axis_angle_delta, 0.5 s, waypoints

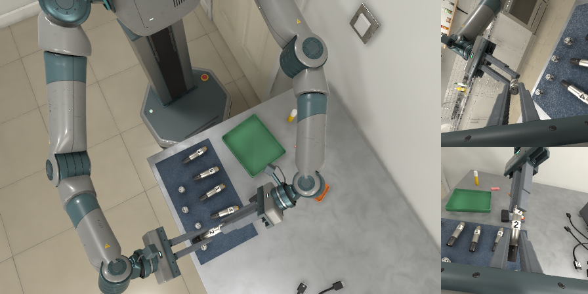R 722 -290 1048, 18 81 -56, 98 -18 6, 19. L 733 -223 1074, -14 -89 -44, -46 45 -77, 18. Camera 722 -232 1906, -22 15 -97, 57 82 0

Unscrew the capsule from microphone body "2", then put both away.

right position: 0.0 0.0 0.0; rotation: -0.94 -0.24 0.24 0.3; gripper: 0.0
left position: 0.0 0.2 0.1; rotation: 0.14 0.89 0.43 75.2; gripper: 0.0
